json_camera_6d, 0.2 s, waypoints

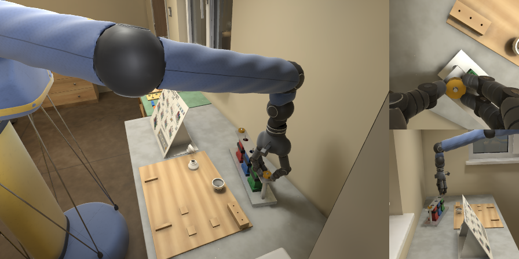R 269 157 789, 5 84 54, -72 -34 60, 21, tips 0 -23 177, 15 21 178, -15 21 178. Base. Camera 1471, -4 -84 -54
{"arm": {"position": [0.269, 0.157, 0.789], "rotation": [-0.692, 0.416, -0.590, -0.721, -0.344, 0.602], "gripper": 0.021, "thumb": [0.000, -0.023, 0.177], "index": [0.015, 0.021, 0.178], "middle": [-0.015, 0.021, 0.178]}, "base": [0.000, 0.000, 0.000]}

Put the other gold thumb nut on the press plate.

{"arm": {"position": [0.267, 0.157, 0.789], "rotation": [-0.999, 0.021, 0.047, 0.029, -0.540, 0.841], "gripper": 0.007, "thumb": [0.000, -0.014, 0.174], "index": [0.015, 0.014, 0.176], "middle": [-0.015, 0.015, 0.176]}, "base": [0.000, 0.000, 0.000]}
